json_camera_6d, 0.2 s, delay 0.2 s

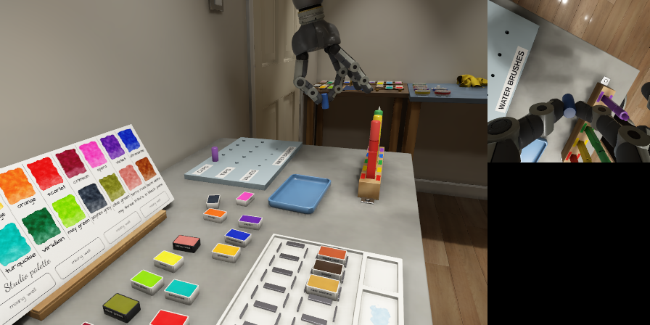R 204 -174 842, 25 90 36, 97 -22 -10, 9, tips 0 -17 175, 30 96 175, 0 16 177, -30 100 174. Base. Camera 302, -4 -94 -34
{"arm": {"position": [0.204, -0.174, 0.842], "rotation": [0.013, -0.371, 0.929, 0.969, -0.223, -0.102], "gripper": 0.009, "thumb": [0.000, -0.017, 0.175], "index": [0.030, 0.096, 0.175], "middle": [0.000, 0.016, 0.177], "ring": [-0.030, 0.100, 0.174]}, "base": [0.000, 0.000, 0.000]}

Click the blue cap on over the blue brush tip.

{"arm": {"position": [0.275, -0.183, 0.774], "rotation": [0.068, -0.363, 0.929, 0.986, -0.121, -0.119], "gripper": 0.000, "thumb": [0.000, 0.012, 0.159], "index": [0.030, 0.095, 0.176], "middle": [0.000, -0.028, 0.149], "ring": [-0.030, 0.096, 0.176]}, "base": [0.000, 0.000, 0.000]}
